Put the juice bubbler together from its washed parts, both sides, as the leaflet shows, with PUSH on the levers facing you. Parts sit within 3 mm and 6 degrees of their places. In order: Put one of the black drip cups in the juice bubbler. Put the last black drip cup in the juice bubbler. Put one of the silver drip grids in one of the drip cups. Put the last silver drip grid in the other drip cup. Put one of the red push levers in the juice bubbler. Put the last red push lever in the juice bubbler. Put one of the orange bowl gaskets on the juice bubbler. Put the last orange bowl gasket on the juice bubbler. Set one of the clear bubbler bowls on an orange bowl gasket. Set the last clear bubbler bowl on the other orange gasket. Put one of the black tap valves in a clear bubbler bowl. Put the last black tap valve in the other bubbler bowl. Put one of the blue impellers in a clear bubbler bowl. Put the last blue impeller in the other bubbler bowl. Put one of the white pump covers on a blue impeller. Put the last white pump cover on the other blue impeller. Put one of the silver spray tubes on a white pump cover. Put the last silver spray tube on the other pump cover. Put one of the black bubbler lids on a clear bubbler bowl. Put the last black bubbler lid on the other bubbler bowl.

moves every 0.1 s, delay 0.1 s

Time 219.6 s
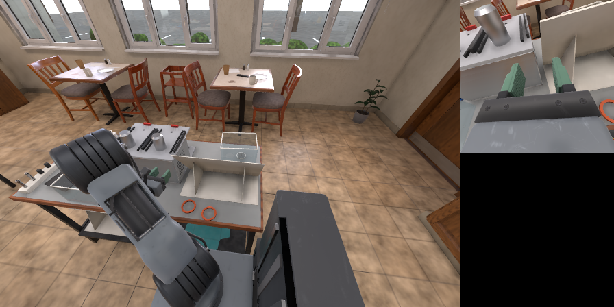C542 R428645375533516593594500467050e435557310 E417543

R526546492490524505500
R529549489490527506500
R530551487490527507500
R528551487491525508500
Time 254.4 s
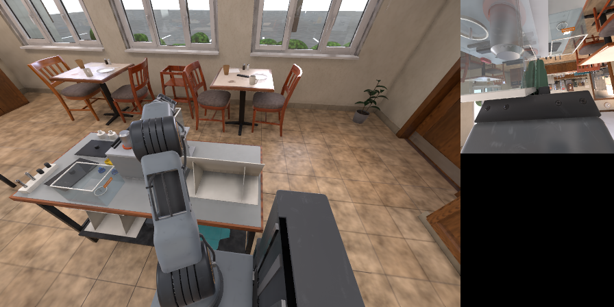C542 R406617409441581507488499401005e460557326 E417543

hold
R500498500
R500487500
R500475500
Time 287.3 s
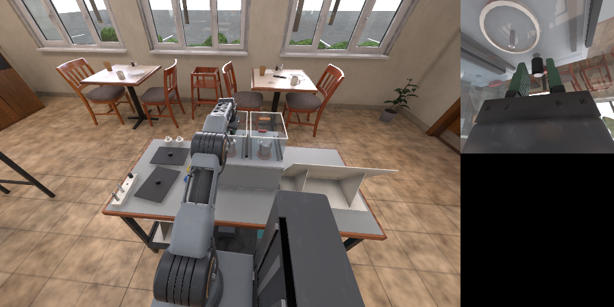C542 R501632445511594531406500534031e485580345 E417543

R502450488501495500500
R497444482501493500500
R484446480500492500500
R467455482500492499500
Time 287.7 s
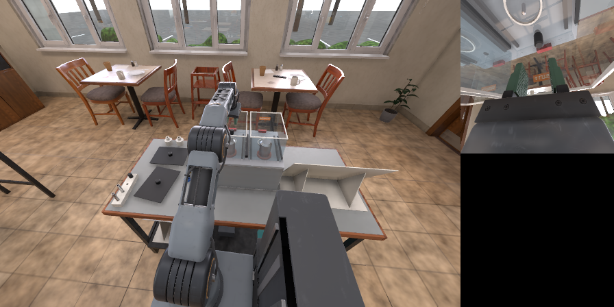C542 R501612439508594534404499527038e484568338 E417543

R450472486500492499500
R439488489500492500500
R436502491500493500500
R436512492500493500500
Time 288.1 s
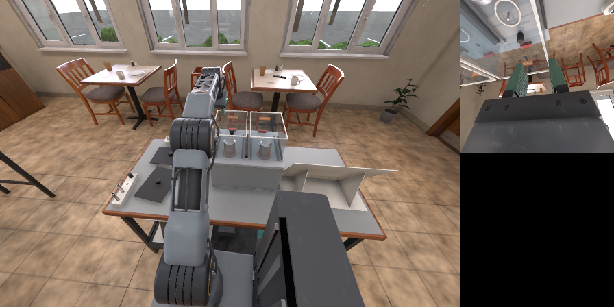C542 R479602434505594535401500515038e474560331 E417543

R438519492499493501500
R440525491500493501500
R442531490500493500500
R445533489500492500500
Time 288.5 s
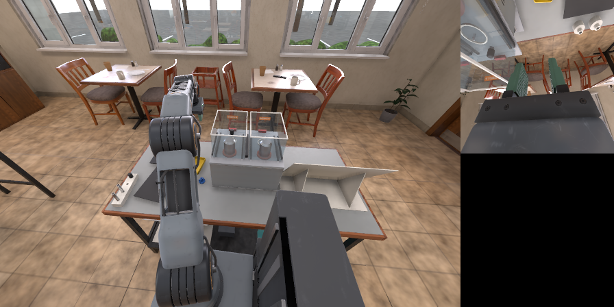C542 R449613429501594535400500504038e465558329 E417543

R446533489500492500500
R445533489501493500500
R445533488501493500500
R445533487501492501500
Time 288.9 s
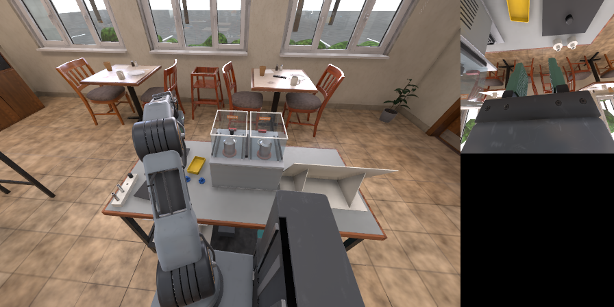C542 R428625425498593536400501494038e455561329 E417543

R445533487502492501500
R445533487502492501500
R446533486502493501500
R447534486503493501500
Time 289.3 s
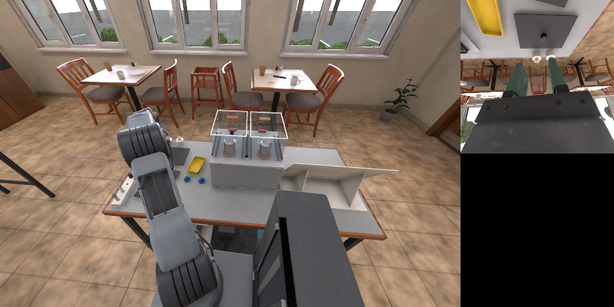C542 R404640419493593537402500482038e445567330 E417543

R447534485503492501500
R447535484503492501500
R447535484503492501500
R447535483504492501500
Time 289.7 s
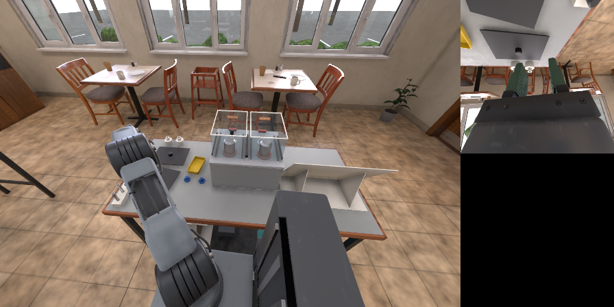C542 R381655412488591540404500471038e433578330 E417543

R450534484504493502500
R455535485504493502500
R467533489503495501500
R481527494502497501500
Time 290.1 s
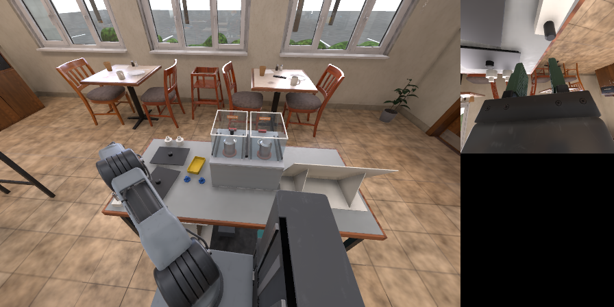C542 R360672405482588544408501461038e423591329 E417543

R493518498
R498508499
hold
hold
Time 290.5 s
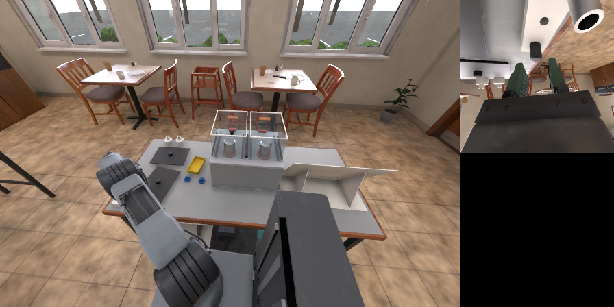C542 R358677404481588544408501460038e421595330 E417543

hold
hold
R501509501
R501518502
R500522502499499500500
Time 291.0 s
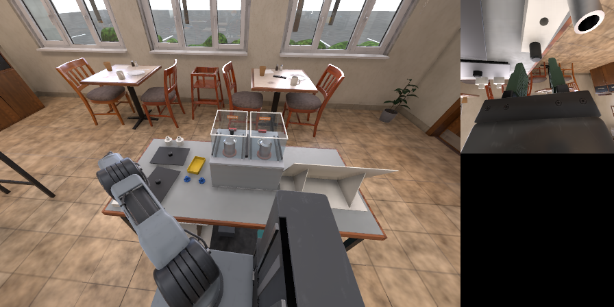C542 R358681405481588544408501460038e421598330 E417543

R500518501
R500511500500500501500
hold
hold
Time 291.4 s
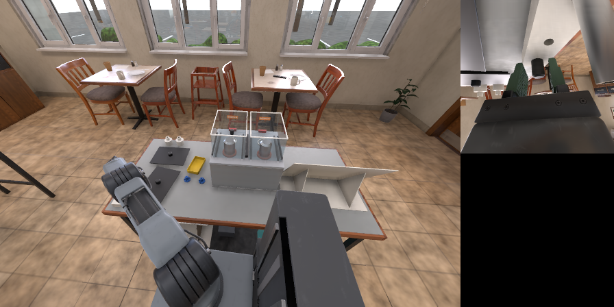C542 R358686405480588543409500459038e421602331 E417543

R500500500500500500462
hold
hold
hold
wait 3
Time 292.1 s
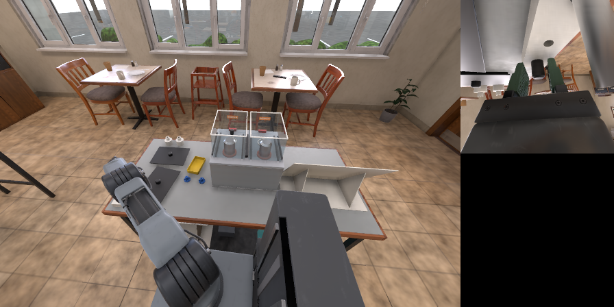C542 R358686405480588543409500459027e421602331 E417543

hold
hold
hold
R500498499
R500490499
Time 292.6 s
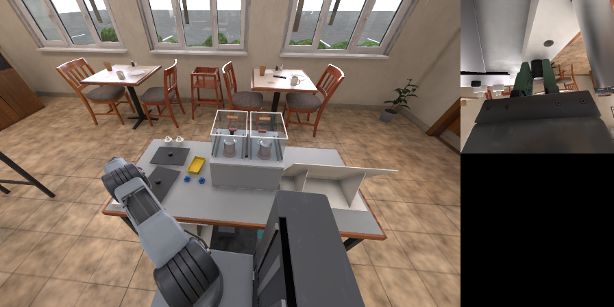C542 R358685405480588543409500459020e421601331 E417543

R500481500
R500480500
R500484500
R500490500
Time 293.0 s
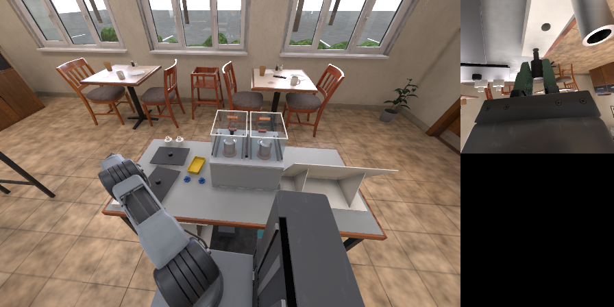C542 R358678405480588543409500459020e421596330 E417543

hold
hold
hold
R505486502
R512471504500501499500
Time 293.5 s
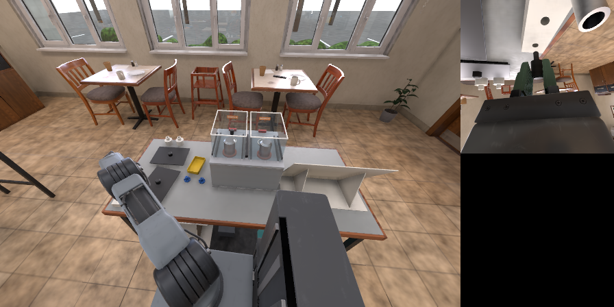C542 R358677405480588543409500459020e422593330 E417543

R526461508499503499500
R539460512498505499500
R547461514497506499500
R551463515497506499500
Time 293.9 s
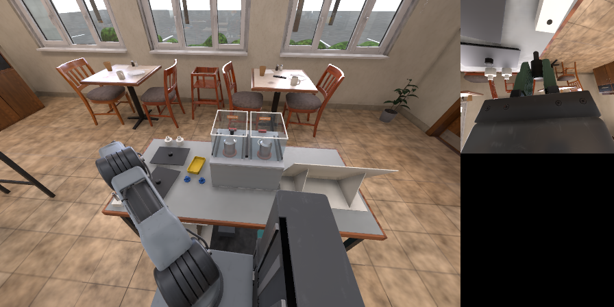C542 R371660409483589543407500464020e431578329 E417543

R552465515498506499500
R552465515499506499500
R552465514499506499500
R552465513499506500500
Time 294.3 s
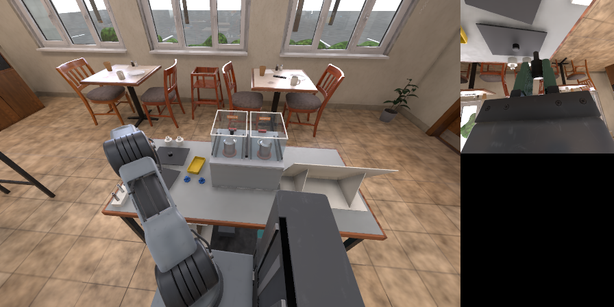C542 R396643416488590542404500473020e443566328 E417543

R553465512499506500500
R553465512499506500500
R552465512500505499500
R552465511500505499500
